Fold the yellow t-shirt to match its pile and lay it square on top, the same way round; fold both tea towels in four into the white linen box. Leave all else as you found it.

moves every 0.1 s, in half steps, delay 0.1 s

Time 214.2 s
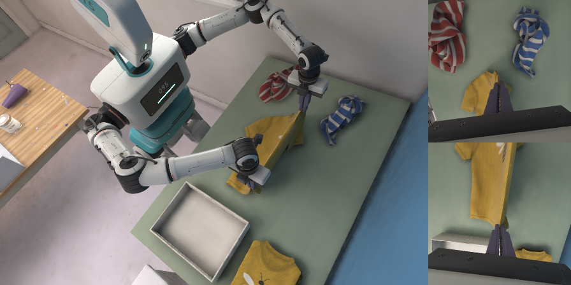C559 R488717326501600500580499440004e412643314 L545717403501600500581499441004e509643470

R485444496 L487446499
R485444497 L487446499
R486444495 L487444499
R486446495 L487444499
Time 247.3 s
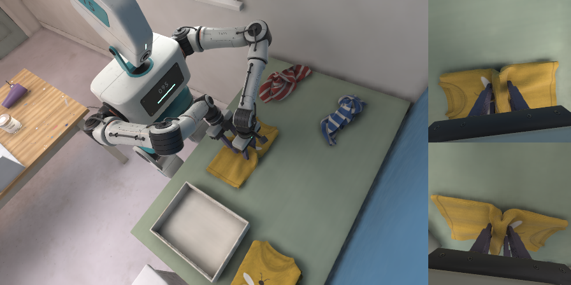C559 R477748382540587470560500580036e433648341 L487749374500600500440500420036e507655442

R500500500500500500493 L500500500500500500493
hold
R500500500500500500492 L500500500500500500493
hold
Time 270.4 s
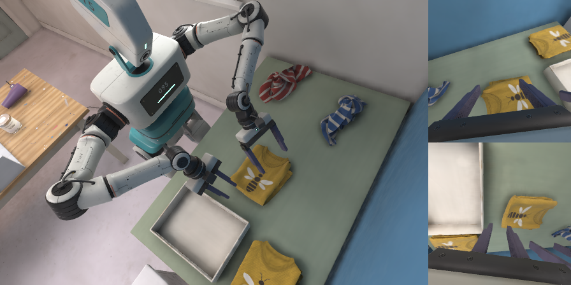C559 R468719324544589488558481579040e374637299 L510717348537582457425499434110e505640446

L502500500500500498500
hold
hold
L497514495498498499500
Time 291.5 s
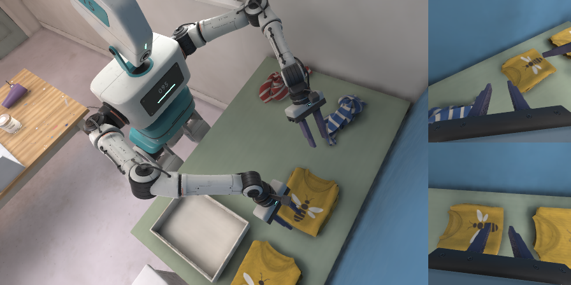C559 R522738299547586480441514421051e418661315 L552715362532581452416500445045e510647466

R511538502 L506500507
R504532501
R500528500
R500522498
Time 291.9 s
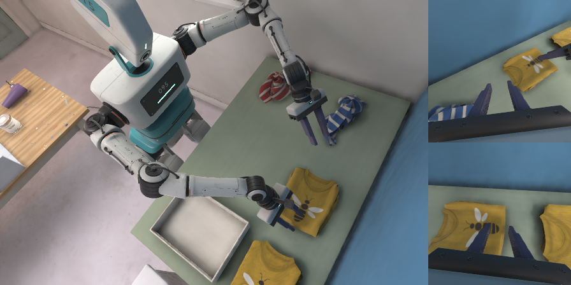C559 R523746299547586480441514421051e420666317 L553715363532582452416500445045e510647467

R500520500
R500512500
R500506500
hold
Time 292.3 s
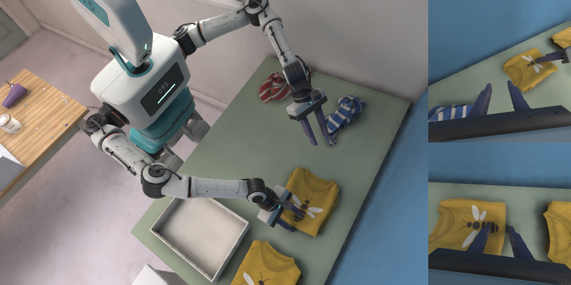C559 R524749299547586480441514421051e421667317 L553715363532582452416500445045e510647467

R500502500
hold
hold
R500502500497500503500
R500504500493500504500
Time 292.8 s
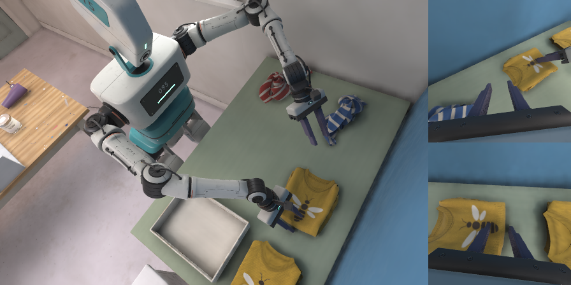C559 R524750299546586479441512420051e421667318 L553715363532582452416500445045e510647467

R500506500493500506500
R500506500493500506500
hold
hold
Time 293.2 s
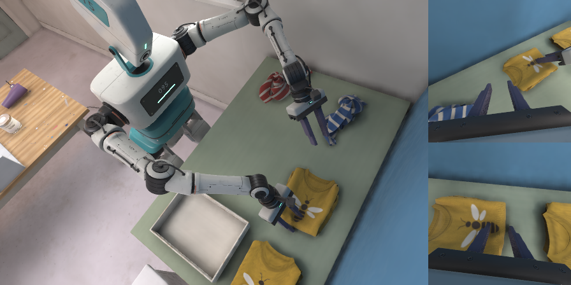C559 R524750299544586475440507420051e423667320 L553714363532582452416500445045e510647467

hold
R498504500500500500494
hold
R500504498
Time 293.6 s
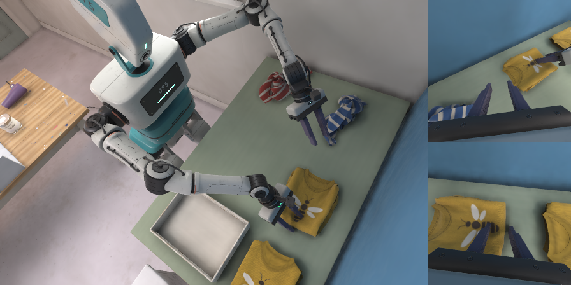C559 R524750299544586475440507420051e423667320 L553715363532582452416500445045e510647467

hold
hold
hold
R500504500500500502494
hold
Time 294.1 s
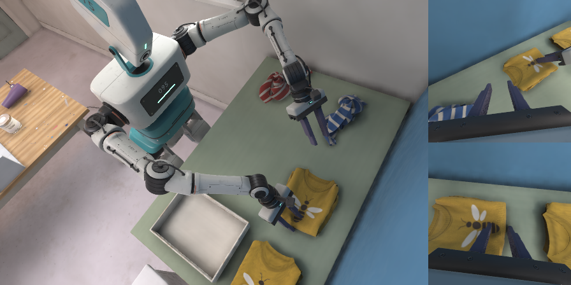C559 R524750299544586475441507420039e423667320 L553715363532582452416500445045e510647467

hold
hold
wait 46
R498504499498500500494
hold
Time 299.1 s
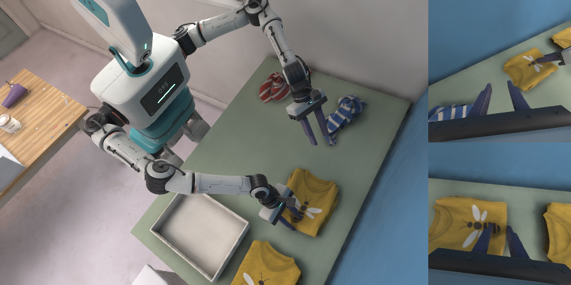C559 R524750299544586475440507420039e423667320 L553714363532582452416500445045e510647467

hold
hold
hold
hold
R500504498500500502494
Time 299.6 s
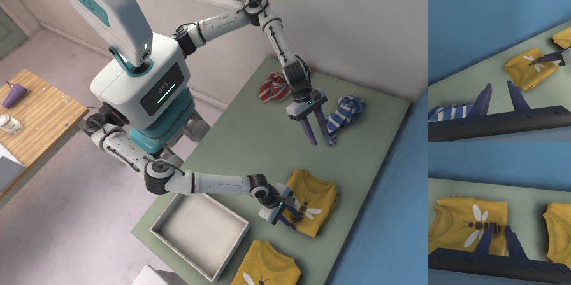C559 R524750299544586475441507420033e423667320 L553714363532582452416500445045e510647467

hold
R498506500
hold
R498506500500500500494
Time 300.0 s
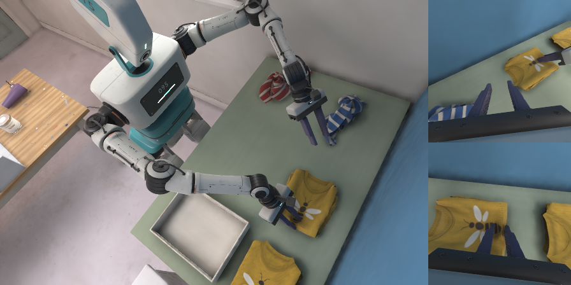C559 R524750299544586475441507420028e423667320 L553714363532582452416500445045e510647467

hold
R498506499
hold
R498506499500500502495
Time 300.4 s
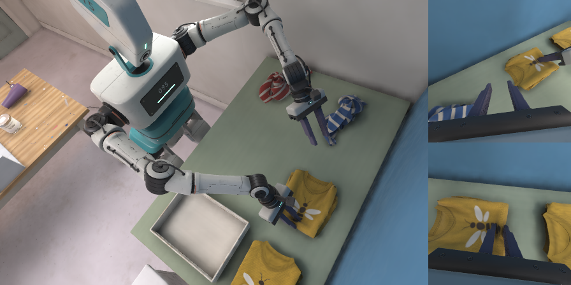C559 R524750299544586475441507420022e423667320 L553714363532582452416500445045e510647467

hold
hold
hold
R498506499500500502494
hold
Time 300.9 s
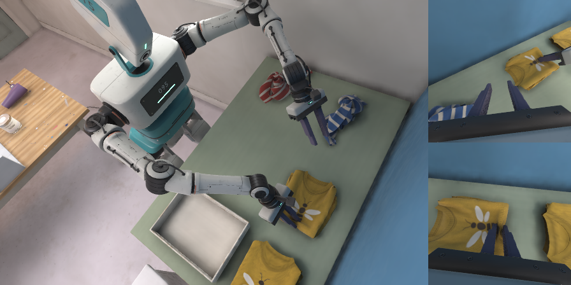C559 R524750299544586475441507420012e423667320 L553714363532582452416500445045e510647467

hold
hold
R498506500500500500496
hold
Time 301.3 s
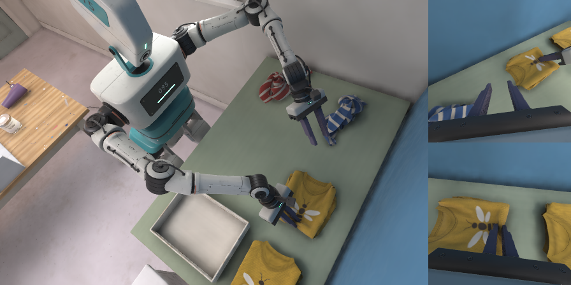C559 R524750299544586475441507420007e423667320 L553714363532582452416500445045e510647467

hold
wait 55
R497498497
R495488495
R494478491
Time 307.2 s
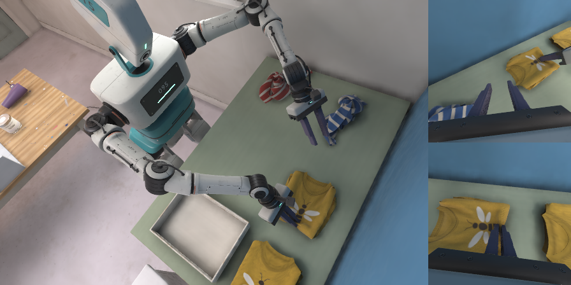C559 R523749299544586475441507420006e422666319 L553715363532582452416500445045e510647467

R493468489500500500495
R491464488
R490464486
R490468484
